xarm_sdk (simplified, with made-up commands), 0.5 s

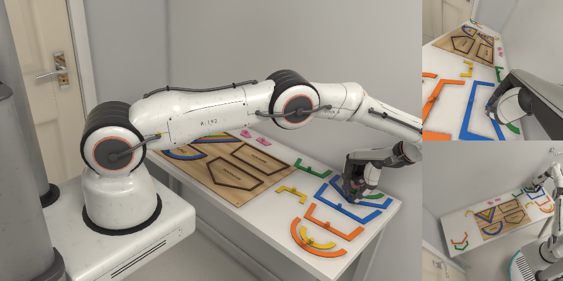R 668 -271 26, -12 4 -99, 31 95 0, 0, tips 21 52 177, 23 81 178, 9 62 105, -14 57 93, -30 55 83. Base. Camera -235 -553 690, 62 60 -51, 71 -70 3
arm.set_servo_cartesian([668.2, -270.6, 26.2, 180.0, -7.5, 162.1])
arm.set_gripper_position(0)
arm.move_thumb(21.4, 52.3, 176.6)
arm.move_index(22.6, 80.7, 178.2)
arm.move_middle(8.8, 61.9, 104.7)
arm.move_ring(-14.5, 57.4, 92.9)
arm.move_little(-30.5, 55.5, 83.5)
base.move(0.0, 0.0, 0.0)

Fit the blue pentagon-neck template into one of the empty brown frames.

arm.set_servo_cartesian([664.5, -264.6, 49.1, 179.9, -7.6, 161.9])
arm.move_thumb(22.5, 62.4, 173.6)
arm.move_index(24.7, 70.9, 175.3)
arm.move_middle(8.9, 61.5, 95.4)
arm.move_ring(-14.3, 58.3, 84.7)
arm.move_little(-29.5, 57.2, 76.2)
